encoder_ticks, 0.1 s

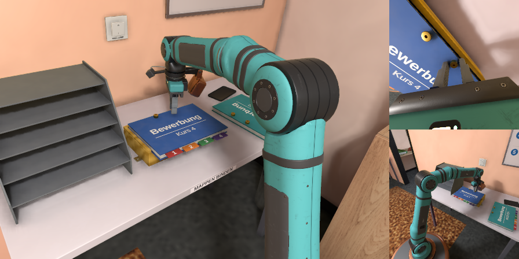R joints 21 15 90 0 74 103, 754 -262 93, 0 0 -100, 84 -55 0, 25. Base. Camera 60 382 641, 56 -62 -56, -70 -70 8
2284,2219,3077,2049,2895,3214,25,0,0,2048

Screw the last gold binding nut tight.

2284,2218,3078,2048,2895,2930,8,0,0,2048
